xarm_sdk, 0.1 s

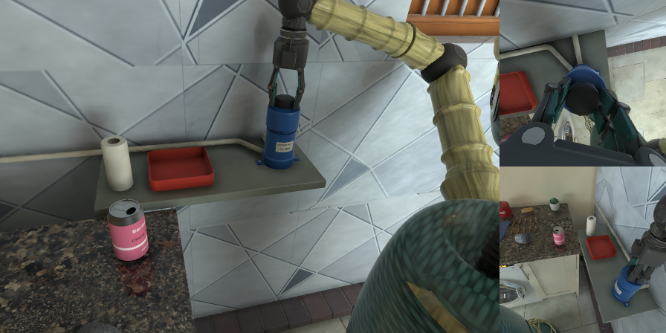R 599 -181 1125, 1 0 -100, -83 -56 0, 51. Base. Camera 73 490 1444, 58 -61 -54, -70 -71 6
arm.set_servo_cartesian([599.4, -180.8, 1125.1, -179.8, -0.3, -56.1])
arm.set_gripper_position(389)
base.move(0.0, 0.0, 0.0)

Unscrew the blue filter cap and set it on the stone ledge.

arm.set_servo_cartesian([599.1, -180.1, 1127.7, -180.2, 0.1, -29.6])
arm.set_gripper_position(316)
base.move(0.2, 0.0, 0.0)
